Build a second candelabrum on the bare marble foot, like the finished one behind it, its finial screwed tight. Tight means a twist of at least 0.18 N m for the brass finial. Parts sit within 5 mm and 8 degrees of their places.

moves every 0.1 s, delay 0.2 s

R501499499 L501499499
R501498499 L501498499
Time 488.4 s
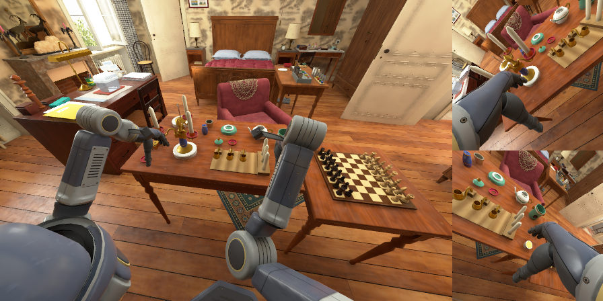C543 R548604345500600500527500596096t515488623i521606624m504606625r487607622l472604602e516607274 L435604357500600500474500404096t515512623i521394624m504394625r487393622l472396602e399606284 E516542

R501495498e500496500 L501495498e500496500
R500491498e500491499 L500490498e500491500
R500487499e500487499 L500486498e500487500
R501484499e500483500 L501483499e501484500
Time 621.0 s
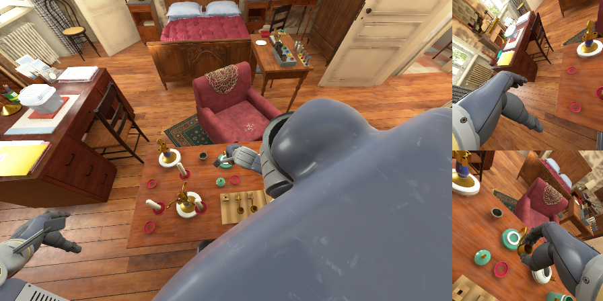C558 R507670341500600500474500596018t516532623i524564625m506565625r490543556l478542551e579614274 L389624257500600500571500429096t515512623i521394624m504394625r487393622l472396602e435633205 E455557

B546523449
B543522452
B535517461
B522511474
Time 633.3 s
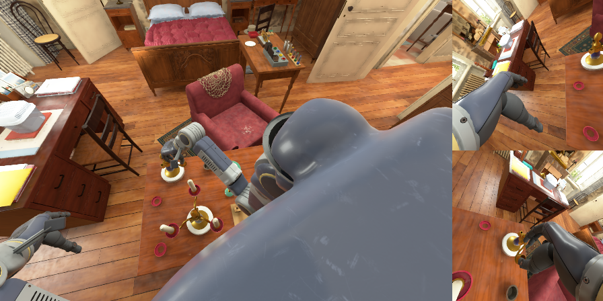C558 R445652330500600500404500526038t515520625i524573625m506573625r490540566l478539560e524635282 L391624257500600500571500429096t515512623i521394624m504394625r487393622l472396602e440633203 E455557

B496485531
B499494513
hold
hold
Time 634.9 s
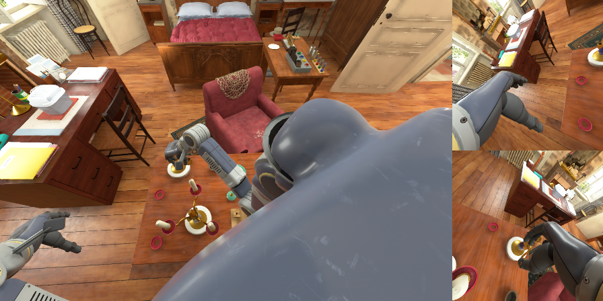C558 R452653328500600500403500526040t515519625i524574625m506574625r490540566l478539560e530635277 L390624257500600500571500429096t515512623i521394624m504394625r487393622l472396602e440633202 E455557

R545508485499494500500
R546510483499493500500
R546512482500491499500
R545513481500489499500
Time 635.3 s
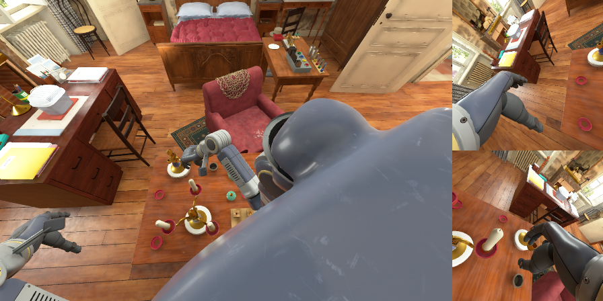C558 R471656322499600500402499518040t515519625i524575625m506574625r490540566l478539560e541633264 L390624257500600500571500429096t515512623i521394624m504394625r487393622l472396602e439633203 E455557

R544514479500487500500
R543515477500485500500
R542516476500484500500
R539516476500483499500
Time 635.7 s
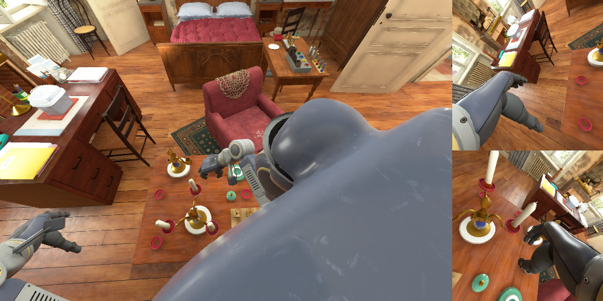C558 R491663313500600500400500498040t515519625i524575625m506574625r490540566l478539560e549627249 L390624257500600500571500429096t515512623i521394624m504394625r487393622l472396602e439633203 E455557

R536516476500483499500
R532515476500482500500
R530514477500482500500
R527514477500482499500
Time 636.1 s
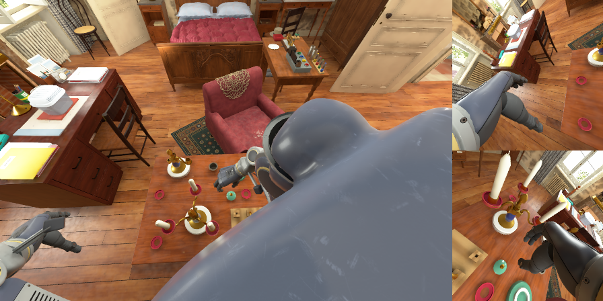C558 R506670302499600500404500472040t515519625i524575625m506574625r490540566l478539560e555622241 L390624257500600500571500429096t515512623i521394624m504394625r487393622l472396602e439633203 E455557

R525513477500482499500
R523513478499483500500
R521513479499483500500
R520513479500482500500
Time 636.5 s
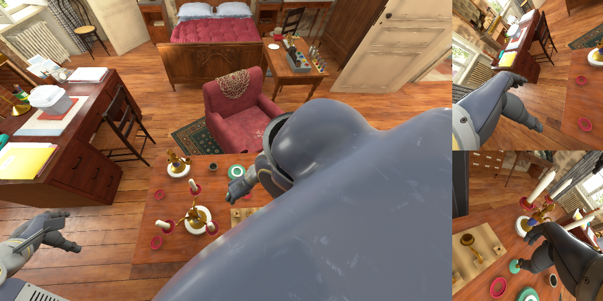C558 R517676292500600500415500448040t515519625i524575625m506574625r490540566l478539560e561617239 L390624257500600500571500429096t515512623i521394624m504394625r487393622l472396602e439633203 E455557

R519512479500482500500
R518512479500483500500
R516512480500483500500
R515512480500482500500
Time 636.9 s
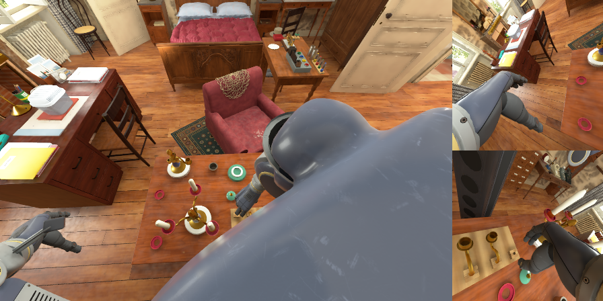C558 R526681283500600500432500427040t515519625i524575625m506574625r490540566l478539560e568612238 L390624257500600500571500429096t515512623i521394624m504394625r487393622l472396602e439633203 E455557

R514511480500482500500
R513512481500483499500
R511512483500484500500e509495504
R509511485500485500500
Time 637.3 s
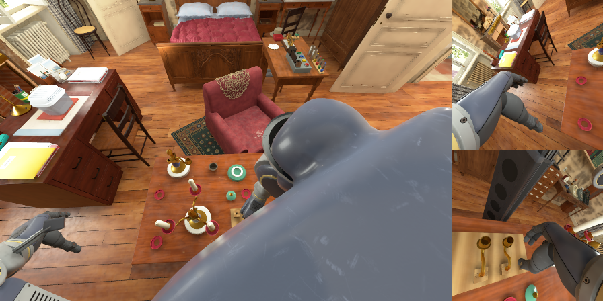C558 R532687275500600500455500411040t515519625i524575625m506574625r490540566l478539560e574608240 L390624257500600500571500429096t515512623i521394624m504394625r487393622l472396602e439633203 E455557

R507510487500487500500
R505509491500489500500
R503509494500492500500
R502509497500495500500
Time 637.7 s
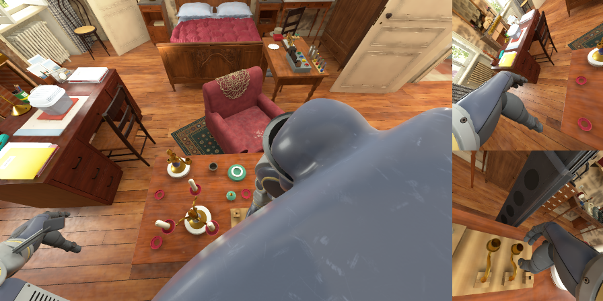C558 R535691269500600500474500403040t515519625i524575625m506574625r490540566l478539560e578607242 L390624257500600500571500429096t515512623i521394624m504394625r487393622l472396602e439633203 E455557

R501508498
R500505499500499500500
R500501500
hold
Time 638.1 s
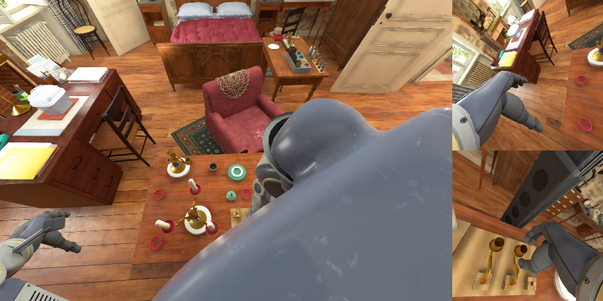C558 R535695268500600500479500402040t515519625i524575625m506574625r490540566l478539560e578608244 L390624257500600500571500429096t515512623i521394624m504394625r487393622l472396602e439633203 E455557

hold
hold
R496501495
R493503492
R494509495500499500500
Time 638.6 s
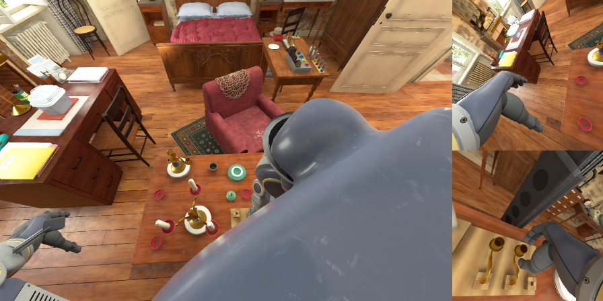C558 R535695268500600500479500402040t515519625i524575625m506574625r490540566l478539560e578608244 L390624257500600500571500429096t515512623i521394624m504394625r487393622l472396602e439633203 E455557

R498515498
R500514499
R501511500t500505500i500497500m500496500
R501508499i500496500
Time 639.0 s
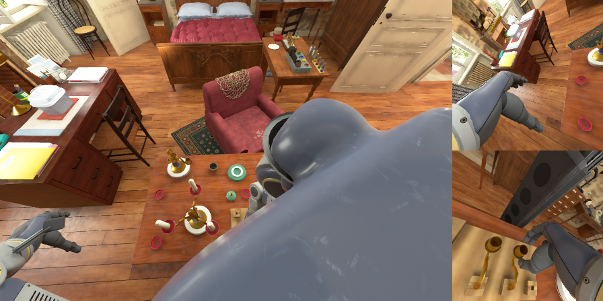C558 R533700266500600500480500402040t515519625i524575625m506574625r490540566l478539560e577610245 L390624257500600500571500429096t515512623i521394624m504394625r487393622l472396602e439633203 E455557

R500506499
Rt500503499i500499500
Rt501508498i499497500m500496499r500500498l501500498
Rt500502500i500500501m500499500r501500500l501500500
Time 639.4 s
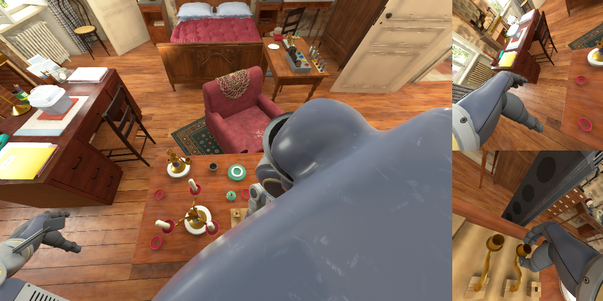C558 R533703266500600500480500402031t515524624i524571625m506570625r490540566l478539560e576611246 L390624257500600500571500429096t515512623i521394624m504394625r487393622l472396602e439633203 E455557

Rt501510498i499496499m500495499r500500499l500500499
Rt499496501i500496500m500496501r500500501l500500501
Ri500496500
Ri501502501m500496501
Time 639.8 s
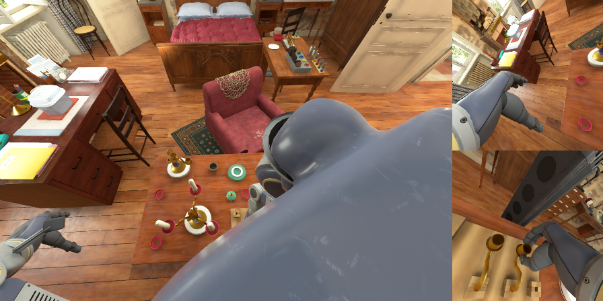C558 R533703266500600500480500402023t515529624i523568625m506566625r490540565l479539559e576611246 L390624257500600500571500429096t515512623i521394624m504394625r487393622l472396602e439633203 E455557

Rm500495500
Rt500499500i500503500m500497500
Rt501513497i499492498m500495497r500500499l500500499
Rt502524493i498486497m499490495r500500497l500500497
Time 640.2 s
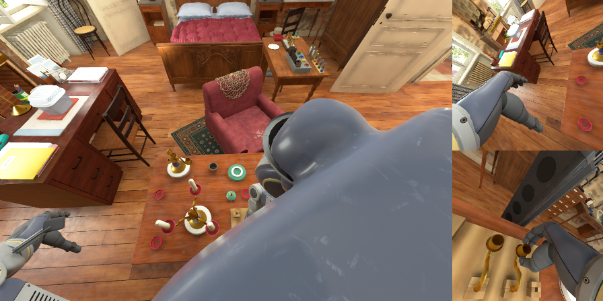C558 R533703266500600500480500402027t515524624i524569626m506562626r490540566l479539560e576611246 L390624257500600500571500429096t515512623i521394624m504394625r487393622l472396602e439633203 E455557

Rt503530489i498484495m499487493l501500497
Rt502520493i499490497m499491495r500500497
Rt502518494m500492496r500500497l501501497
Rt502519494i499489497
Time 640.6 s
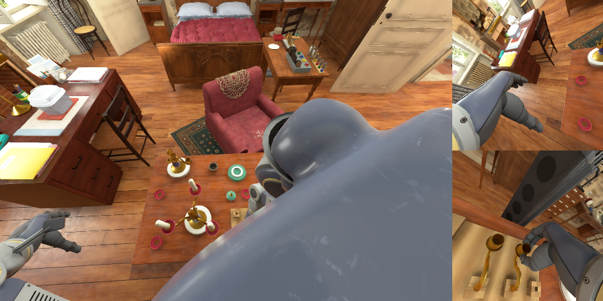C558 R533703266500600500480500402017t515530623i523565625m505559624r490540563l479539557e576611246 L390624257500600500571500429096t515512623i521394624m504394625r487393622l472396602e439633203 E455557

Rt502522492i498487496m500492497r500500497l500500498
Rt503525490i498485495m500491496r500500497l500500498
Rt502520493i498489497m500493497r500500498
Rt501507498i499496499m500498499r500500501l500501500
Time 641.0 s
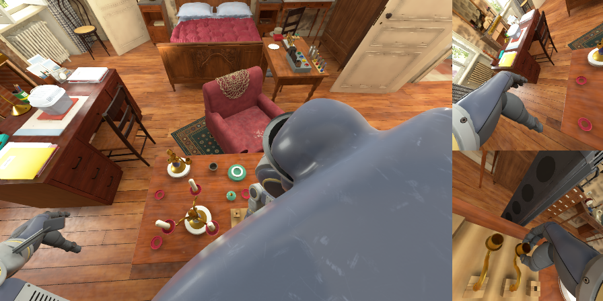C558 R533703266500600500480500402016t515531623i524566625m505558624r490540559l479540554e576611246 L390624257500600500571500429096t515512623i521394624m504394625r487393622l472396602e439633203 E455557

Rt500499500i500501500m500501500l500500501
Rt500497500i500502500m500503500
Rt500497500i500503500m500504500r500500501
Rt500497500i500503500m500504500
Ri500502500m500503500
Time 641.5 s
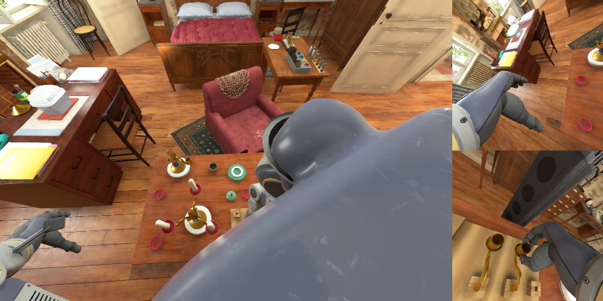C558 R533703266500600500480500402021t515528623i524568625m505561624r490540560l479540554e576611246 L390624257500600500571500429096t515512623i521394624m504394625r487393622l472396602e439633203 E455557

Ri500499500
hold
R502500500t500499501i500499500m500504501r500500502l500500502
R504500499l501499502
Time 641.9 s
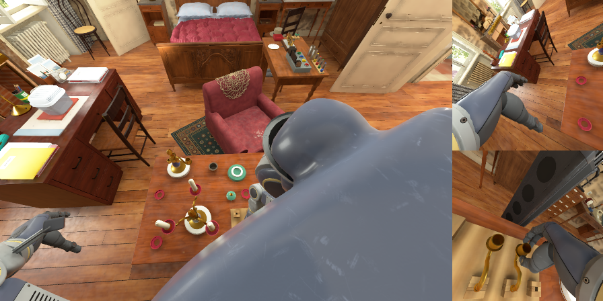C558 R533703266500600500480500402026t515526623i524569625m505564624r491540560l479540554e576611246 L390624257500600500571500429096t515512623i521394624m504394625r487393622l472396602e439633203 E455557

R504500499i500501500m501504501r500500502l501499503
Rt500499500r500500502
Rr500500502l500500502
Rt500505500i500496500m500497500r499500503l500500503
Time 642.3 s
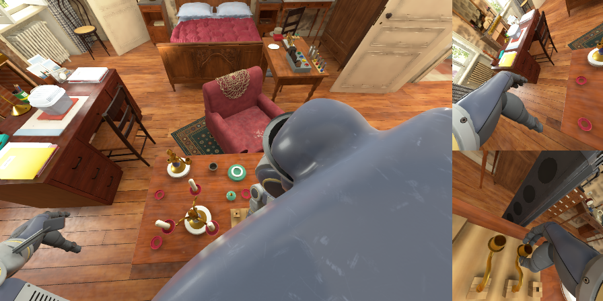C558 R534703266500600500480500402029t515525624i524569625m506568625r491540563l479539557e576610246 L390624257500600500571500429096t515512623i521394624m504394625r487393622l472396602e439633203 E455557

Rt500505500l500500502
Ri500495500m500496500
Rt500504500i500495500m500496500
Rt500499500i500495500m500501500
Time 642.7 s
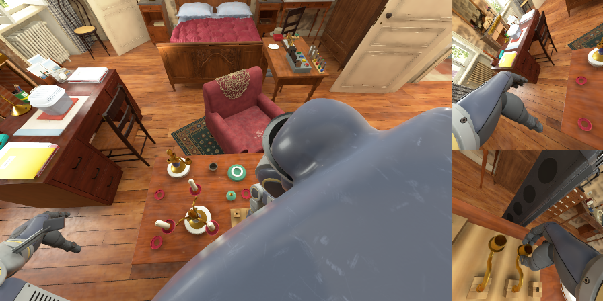C558 R534703266500600500480500402023t515528624i524565625m506566625r490540566l479539560e576610246 L390624257500600500571500429096t515512623i521394624m504394625r487393622l472396602e439633203 E455557

Rt501505498i499498499m500498499
Rt502517495i498493498m500492497r500501498l500501498
Rt502522493i498491497m499490497r500500497l501500497
Rm499491497l501500497
Ri499489496m500490496r500500497l501500497
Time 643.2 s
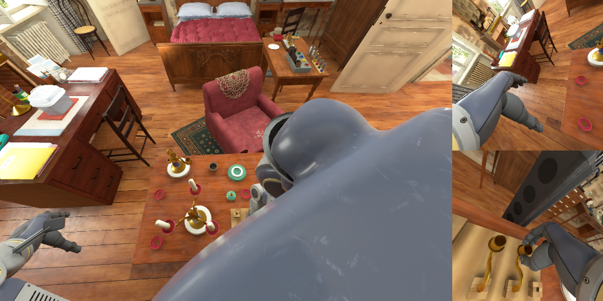C558 R534703266500600500480500402019t515530624i524564625m506565625r490540565l479539558e576610246 L390624257500600500571500429096t515512623i521394624m504394625r487393622l472396602e439633203 E455557

Rr500500497
Rl500500498
Rt502520493i498490497r500501497l500500498
hold
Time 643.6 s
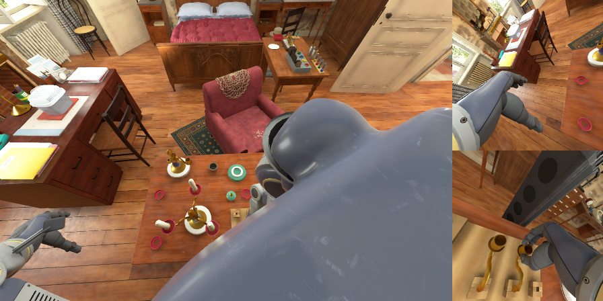C558 R534703266500600500480500402018t515531624i524563625m507565625r490540561l479539555e576610246 L390624257500600500571500429096t515512623i521394624m504394625r487393622l472396602e439633203 E455557

R501497499r500501497l500501498
R501495499
R500493499
R500491499r500501499l500501499
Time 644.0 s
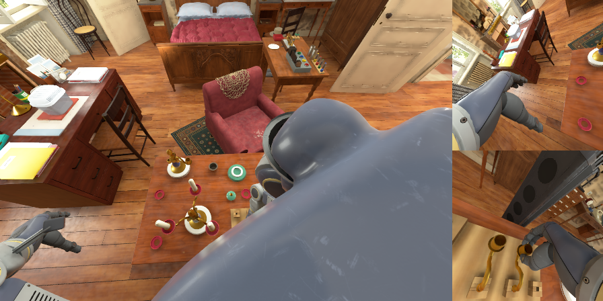C558 R534702266500600500480500402018t515531624i524563625m507565625r490541558l479540553e577610245 L390624257500600500571500429096t515512623i521394624m504394625r487393622l472396602e439633203 E455557

R500489499
R501487499t503522492m499489496r500501499l500501499
R501488500t503525491i498488496m499488495r500501499e500495494
R501490500t503527489i497486495m499486494e500496495
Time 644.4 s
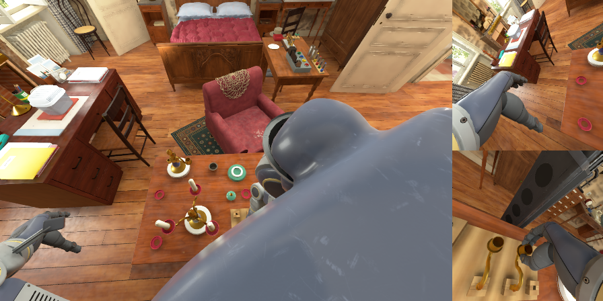C558 R534698266500600500480500402018t515531624i524563625m507565625r490542557l478541552e578608244 L390624257500600500571500429096t515512623i521394624m504394625r487393622l472396602e439633203 E455557

R500492500t504529488i497485495
R500493499
hold
hold
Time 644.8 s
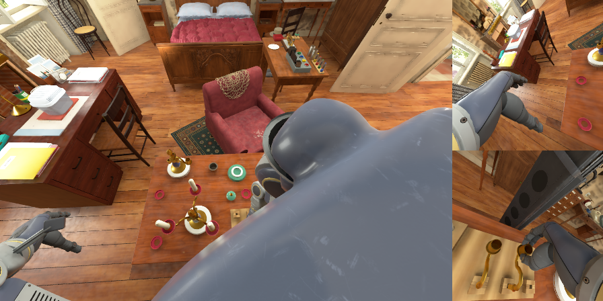C558 R534694266500600500480500402018t515531624i524563625m506565625r490542556l478542551e578607243 L390624257500600500571500429096t515512623i521394624m504394625r487393622l472396602e439633203 E455557

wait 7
R500500500t503528488
hold
hold
R500496500500502500500
R498493502500504500500
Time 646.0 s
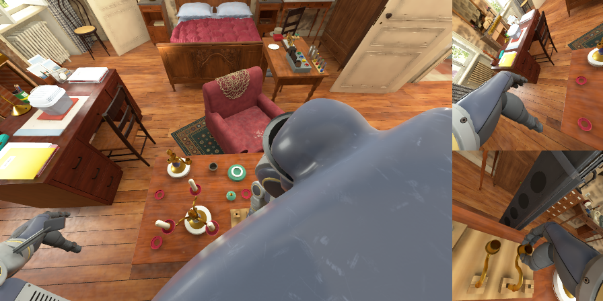C558 R534694266500600500480500402018t515531624i524563625m506565625r490542556l478542551e578607243 L390624257500600500571500429096t515512623i521394624m504394625r487393622l472396602e439633203 E455557

R496489505501506500500
R493487507501508500500
R489484511500511500500
R484482515500513500500
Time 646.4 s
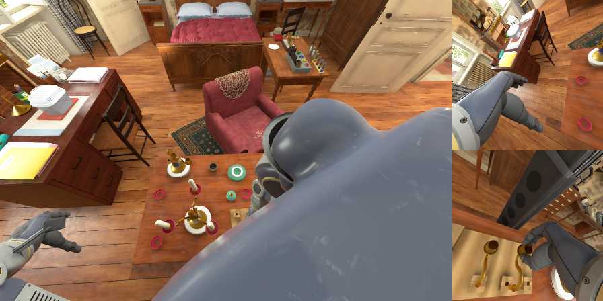C558 R533690268500600500473500404018t515531624i524563625m506565625r490542556l478542551e577606241 L390624257500600500571500429096t515512623i521394624m504394625r487393622l472396602e439633203 E455557

R481481519500516500500
R479481522500518500500
R477481523500518500500
R477481523500518500500
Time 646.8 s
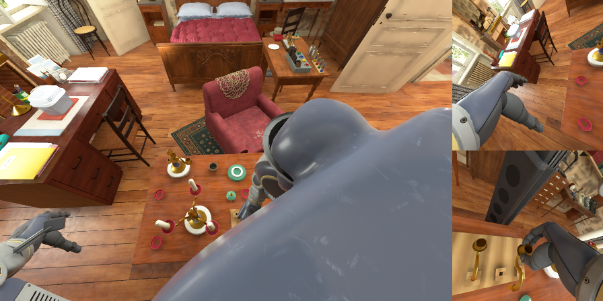C558 R525682275500600500452500412018t515531624i524563625m506565625r490542556l478542551e572611240 L390624257500600500571500429096t515512623i521394624m504394625r487393622l472396602e439633203 E455557

R477482523500518500500t502527489e479516501
R477483523501518500500
R476483524501518500500
R476483524500518501500
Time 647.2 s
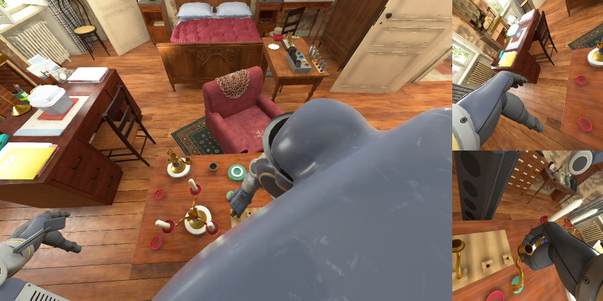C558 R515674286500600500429500429018t515531624i524563625m506565625r490542556l478542551e563617241 L390624257500600500571500429096t515512623i521394624m504394625r487393622l472396602e439633203 E455557

R476483524500519501500
R476484524500519500500
R476484524501518500500
R476484524501518500500
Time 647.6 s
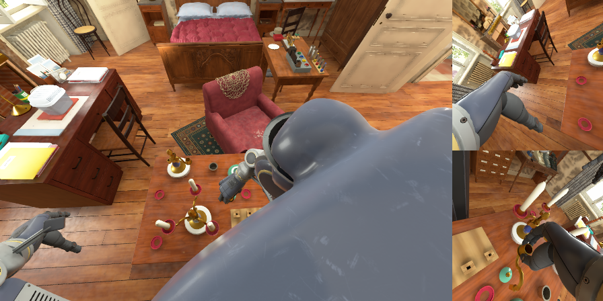C558 R504667297500600500412500452018t514531624i524563625m506565625r490542556l478542551e555624245 L390624257500600500571500429096t515512623i521394624m504394625r487393622l472396602e439633203 E455557

R477485524500518500500
R476485524500518500500
R476485524501519500500
R476485524501519500500
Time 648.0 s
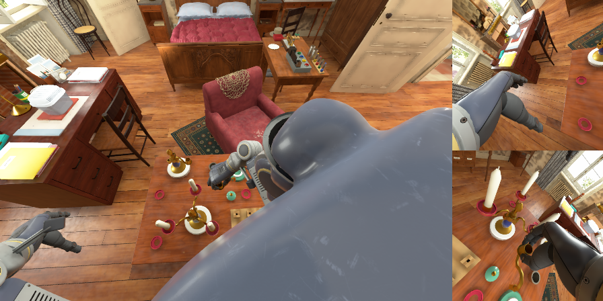C558 R493660308500600499402500478018t514531624i524563625m506565625r490542556l478542551e548629252 L390624257500600500571500429096t515512623i521394624m504394625r487393622l472396602e439633203 E455557

R476486524500518500500
R476486524500518501500
R476487524500518501500
R475487525501518500500
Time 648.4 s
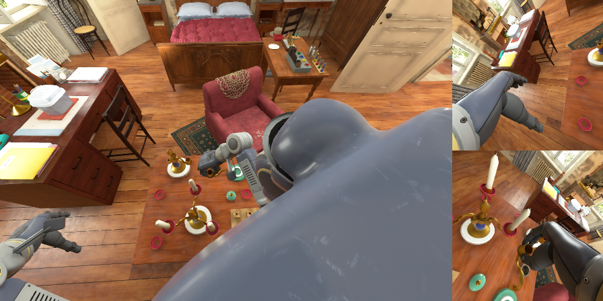C558 R481654319500600500400500506018t514531624i524563625m506565625r490542556l478542551e542633261 L390624257500600500571500429096t515512623i521394624m504394625r487393622l472396602e439633203 E455557

R475487525501519500500
R475488525500519500500
R475488524500518500500
R475489525501518500500
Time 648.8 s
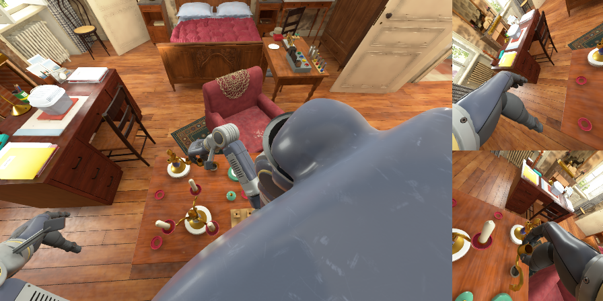C558 R470649331500600500406500535018t514531624i524563625m506565625r490542556l478542551e533635272 L390624257500600500571500429096t515512623i521394624m504394625r487393622l472396602e439633203 E455557

R475490525501519500500
R475490525500519501500
R475491525500518501500
R475492525501518500500
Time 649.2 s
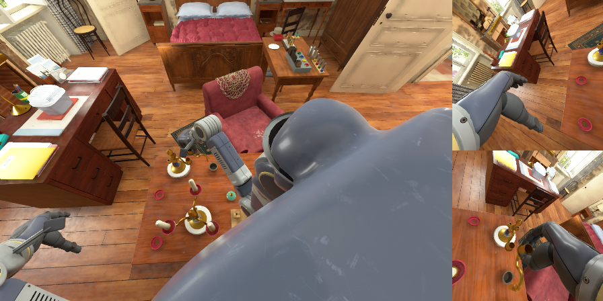C558 R459644342500600500420500560018t514531624i524563625m506565625r490542556l478542551e523634282 L390624257500600500571500429096t515512623i521394624m504394625r487393622l472396602e440633202 E455557

R474493525501518500500
R474494526500518500500
R474496526500518500500
R475498526501519500500
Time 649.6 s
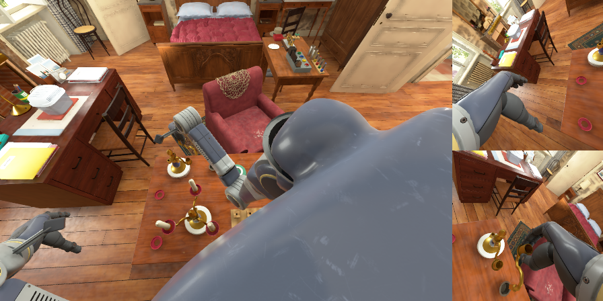C558 R447641354500600500439500579018t514531624i524563625m506565625r490542556l478542551e511631291 L390624257500600500571500429096t515512623i521394624m504394625r487393622l472396602e440633202 E455557

R475502526501519501500
R475506525500518501500
R476511524500518500500
R478516522501518500500
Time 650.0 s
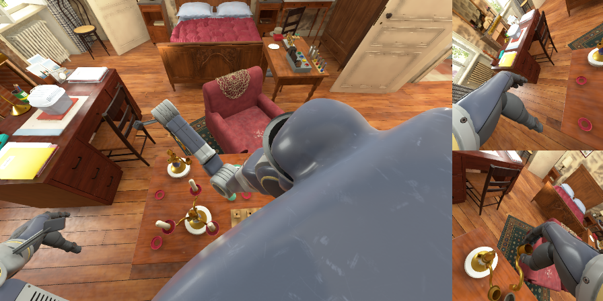C558 R435642366500600500464500593018t514531624i524563625m506565625r490542556l478542551e498624298 L391624257500600500571500429096t515512623i521394624m504394625r487393622l472396602e440633202 E455557

R483522518501518500500
R488527513500517500500
R493527508500515501500
R497523504500512501500
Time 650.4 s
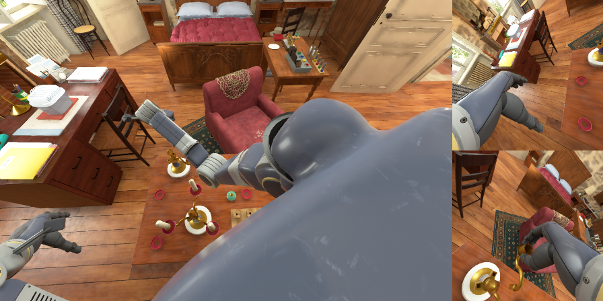C558 R426650375501600500491500600018t514531624i524563625m506565625r490542556l478542551e489617303 L391624257500600500571500429096t515512623i521394624m504394625r487393622l472396602e440633202 E455557

R499518502500510501500
R500515500500508500500
R501511500
R501508499
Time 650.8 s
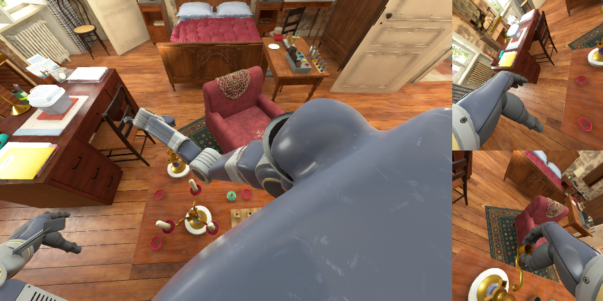C558 R424660377500600500509500600018t514531624i524563625m506565625r490542556l478542551e486613304 L391624256500600500571500429096t515512623i521394624m504394625r487393622l472396602e440633202 E455557

R502504499
R502501499
hold
hold
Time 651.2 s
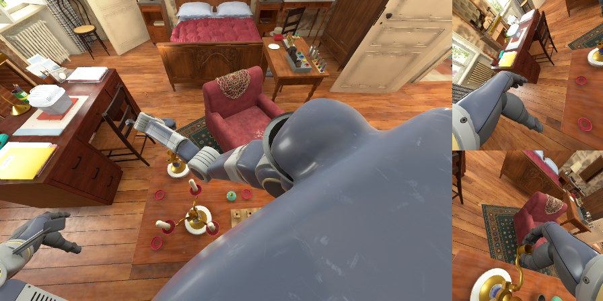C558 R424664377500600500511500599018t514531624i524563625m506565625r490542556l478542551e486613304 L391624256500600500571500429096t515512623i521394624m504394625r487393622l472396602e440633202 E455557

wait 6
R502498499t504527489i497484494
hold
hold
hold
R505499497504502506500
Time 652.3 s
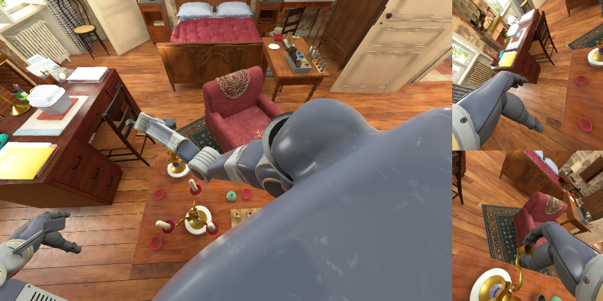C558 R424664377500600500511500599018t515531624i523563625m506565625r490542556l478542551e486613304 L391624256500600500571500429096t515512623i521394624m504394625r487393622l472396602e440633202 E455557

R509499495507504511500
R511499494507504510500
R509499495506503508500
R505502497503502505500
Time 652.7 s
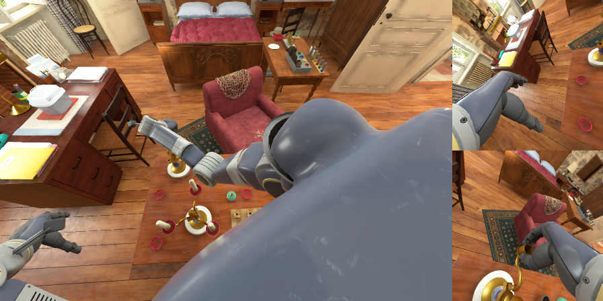C558 R426664376490599507515495599018t515531624i523563625m506565625r490542556l478542551e493621299 L391624256500600500571500429096t515512623i521394624m504394625r487393622l472396602e440633202 E455557

R502503499
hold
R501500499
R503500498
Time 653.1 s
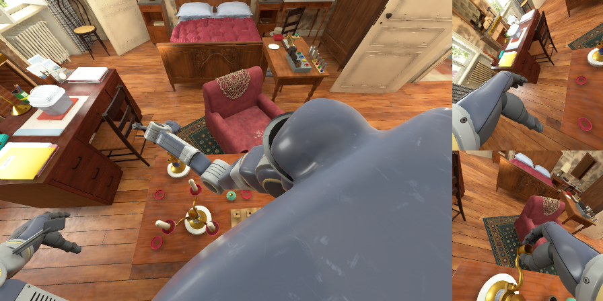C558 R427665376485598511518492598018t515531624i523563625m506565625r490542556l478542551e495623298 L390624257500600500571500429096t515512623i521394624m504394625r487393622l472396602e440633202 E455557

R503500498
R500502501498499497500
R496504504496499494500
R493507506494500491500
